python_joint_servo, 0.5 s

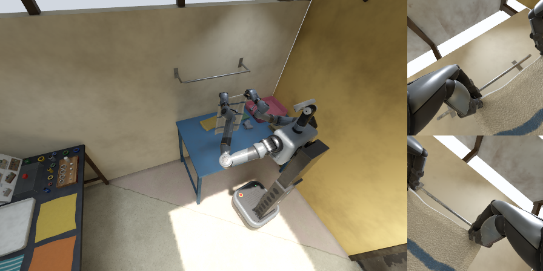R joints 50 12 -46 116 -37 -90 54, 565 32 582, 84 -7 -54, 53 -3 84, 0, tips 15 36 123, 23 43 122, 6 48 125, -13 47 121. L joints 17 66 -5 127 27 -26 46, 619 221 585, 78 -35 -52, -48 21 -85, 0, tips 17 -28 122, 23 -42 122, 6 -40 120, -13 -48 121. Torso joints 788. Base. Camera -315 1000 1469, 55 -36 -75, -50 -86 5
right.servo_j([0.878, 0.201, -0.811, 2.020, -0.651, -1.567, 0.941])
right.gripper.move(0.000)
right.move_thumb(0.015, 0.036, 0.123)
right.move_index(0.023, 0.043, 0.122)
right.move_middle(0.006, 0.048, 0.125)
right.move_ring(-0.013, 0.047, 0.121)
left.servo_j([0.297, 1.150, -0.089, 2.212, 0.473, -0.452, 0.810])
left.gripper.move(0.000)
left.move_thumb(0.017, -0.028, 0.122)
left.move_index(0.023, -0.042, 0.122)
left.move_middle(0.006, -0.040, 0.120)
left.move_ring(-0.013, -0.048, 0.121)
torso.move(0.788)
base.move(0.000, 0.000, 0.000)

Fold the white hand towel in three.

right.servo_j([0.878, 0.202, -0.810, 2.020, -0.650, -1.567, 0.940])
right.move_thumb(0.023, 0.076, 0.102)
right.move_index(0.021, 0.024, 0.112)
right.move_middle(0.006, 0.035, 0.118)
right.move_ring(-0.012, 0.047, 0.121)
left.servo_j([0.297, 1.151, -0.089, 2.212, 0.474, -0.451, 0.809])
left.move_thumb(0.021, -0.061, 0.108)
left.move_index(0.022, -0.026, 0.112)
left.move_middle(0.006, -0.036, 0.118)
base.move(0.000, 0.000, 0.001)
